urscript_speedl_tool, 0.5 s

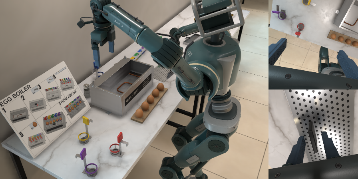R 251 951 1616, -1 100 0, -79 0 61, 36. L -121 549 986, 0 100 0, 38 0 92, 110. Base. Camera 1005, 0 59 81, 100 1 0

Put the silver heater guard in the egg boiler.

speedl(in_tool([0.000, 0.000, 0.044, 0.00, 0.00, 0.00]), a=5) # right
rq_move(172) # right
speedl(in_tool([0.000, 0.000, 0.000, 0.00, 0.00, 0.00]), a=5) # left
rq_move(0) # left
set_base([0.000, 0.000, 0.000])
